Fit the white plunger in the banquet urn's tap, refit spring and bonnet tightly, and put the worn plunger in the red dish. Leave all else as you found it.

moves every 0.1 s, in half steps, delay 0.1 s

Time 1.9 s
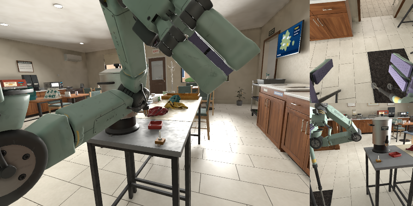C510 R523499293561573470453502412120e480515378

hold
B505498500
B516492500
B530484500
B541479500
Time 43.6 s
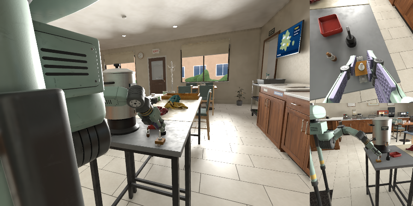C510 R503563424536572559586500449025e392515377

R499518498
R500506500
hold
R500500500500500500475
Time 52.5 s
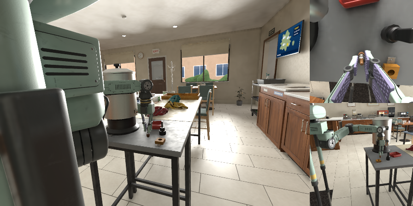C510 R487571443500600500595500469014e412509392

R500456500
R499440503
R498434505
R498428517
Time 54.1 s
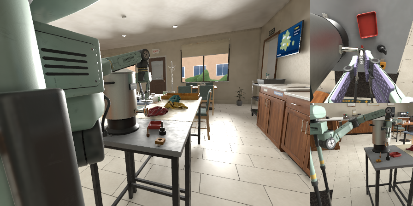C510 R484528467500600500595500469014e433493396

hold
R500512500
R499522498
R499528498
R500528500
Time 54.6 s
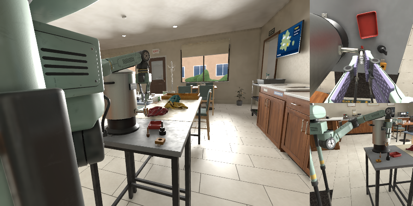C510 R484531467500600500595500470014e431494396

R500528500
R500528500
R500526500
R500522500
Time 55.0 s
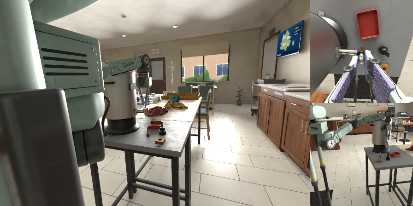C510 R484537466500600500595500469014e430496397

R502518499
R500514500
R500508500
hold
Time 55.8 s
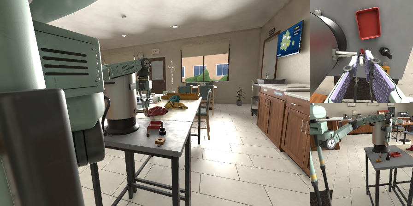C510 R484541466500600500595500470018e428498397

R500500500
hold
hold
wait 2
R500476500
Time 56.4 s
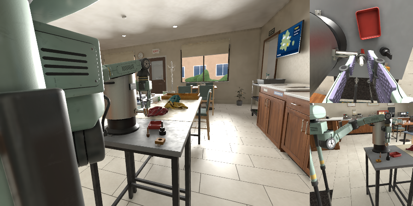C510 R484541466500600500595500470028e428498397

R502452499500500500528
R509430495500496500500
R519428490500492500500
R536440478500486500500
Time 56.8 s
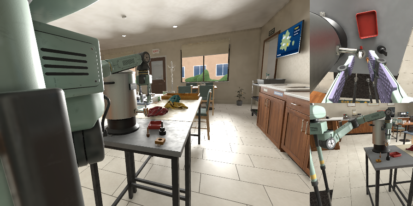C510 R485530466501600500596500471036e431494396

R554464466500478500500
R559520466500476500500
R554570469498478501500
R548596472498480501500
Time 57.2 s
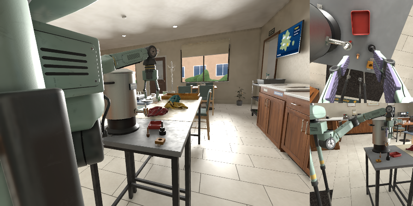C510 R496528459500600501599500486056e435490396

R550598471500482500500
R546592471499482498500
R539586475499482498500
R525566484500488500500
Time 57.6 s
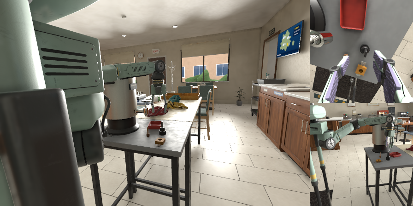C510 R506548453500600500600500500056e434497399

R514548492500492500500
R504524498
hold
hold
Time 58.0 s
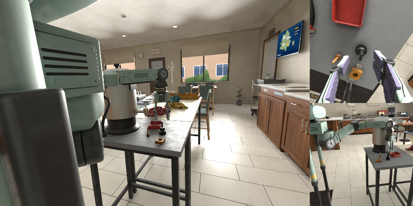C510 R508557452500600500600500505056e434501400

hold
R500518500
R500538500
R500556500
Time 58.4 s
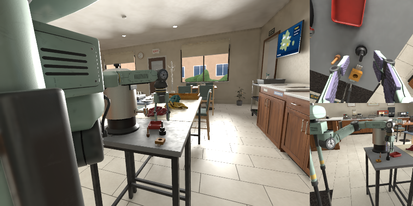C510 R508560452500600500600500505056e434502400

R500562500
R500566500
R500562500
R500550500
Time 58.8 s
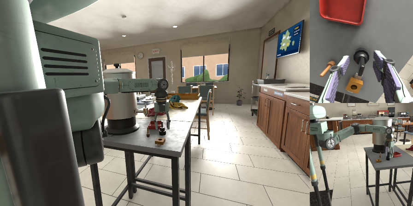C510 R508573452500600500600500505056e433507402

R500536500e495524503
R500518500
hold
hold
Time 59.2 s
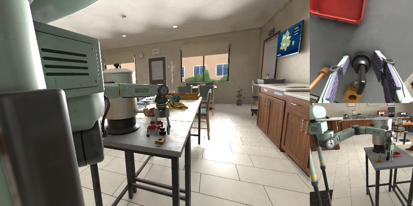C510 R508579452500600500600500505056e432512402

R500500500500500500460
R500500500500500500460
R500500500500500500460
R500500500500500500460
R500500500500500500460
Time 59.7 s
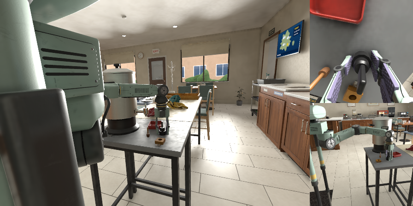C510 R508579452500600500600500505041e432512402

R500500500500500500490
R500500500500500500490
R500500500500500500490
hold
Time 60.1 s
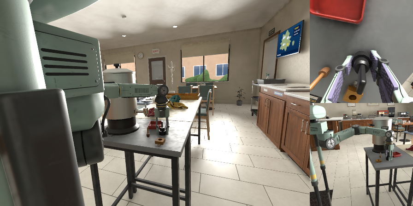C510 R508579452500600500600500505040e432512402

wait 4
R500476500
R500450500
R496428502
R492420507500502500500
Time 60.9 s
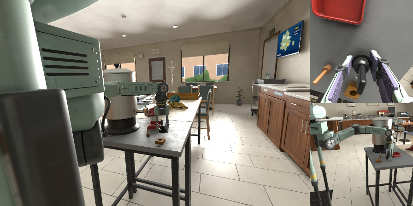C510 R508574452500600500600500505040e432510402

R486404512500506500500
R481396515500508500500
R476388520500510500500
R469392523498510501500
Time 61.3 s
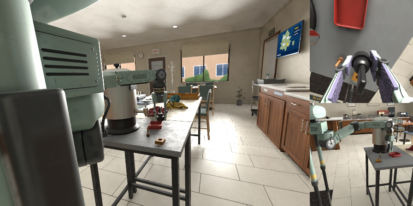C510 R505555454500600501600500502040e433501400

R454404529498510501500
R438418536500508500500
R425436543501508502500
R424454541501508502500
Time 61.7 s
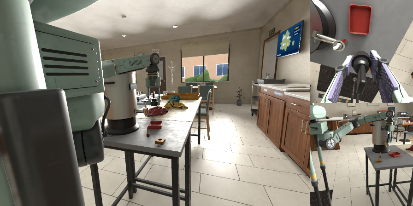C510 R496534460501600500600499495040e434493397

R445488529501506502500
R468514517501504502500
R488518507
hold
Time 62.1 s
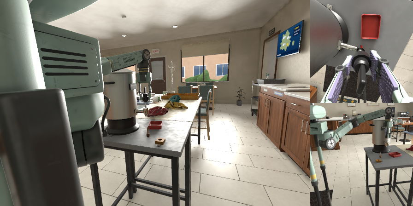C510 R484530466500600500599500490040e432492396

R502500499
hold
R503502501
R500512500
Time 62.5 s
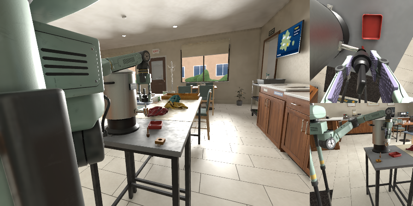C510 R484531467500600500599500490040e432493396

R500524500
R500532500
R500536500
R500532500
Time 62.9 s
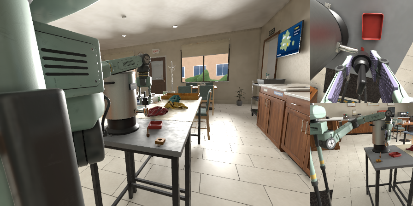C510 R484536467500600500599500490040e431495397

R498528501
R499520498
R500514500
R500508500
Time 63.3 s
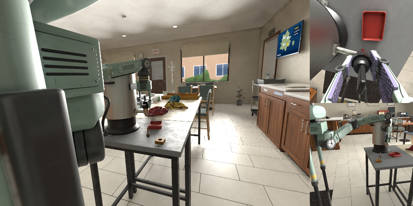C510 R484541466500600500599500490040e429497397

hold
hold
R500500500
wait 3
R500502500500546500500
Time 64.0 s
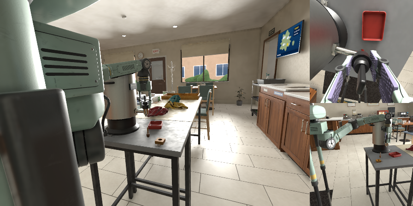C510 R484541466500600500599500490040e429497397

R500504500500590500500
R500504500499608498500
R500504500500612500500
R500504500500610500500
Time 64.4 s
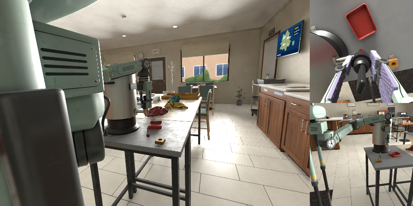C510 R484541466500600500575500433040e428499397

R500504500500608500500
R498504501500612500500
R498504501500610500500
R498504501500612500500
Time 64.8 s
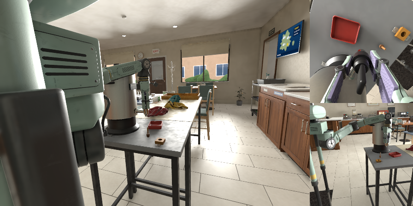C510 R484542466500600500505500400040e428502398

R498504501500612500500
R498504501500612500500
R498504501500610500500
R498504501500610500500
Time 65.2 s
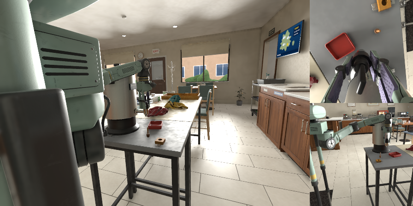C510 R484542466500600500430500429040e428504399

R498504501500608500500e499492498
R498504501500612500500
R498504501500612500500
R498504501500610500500
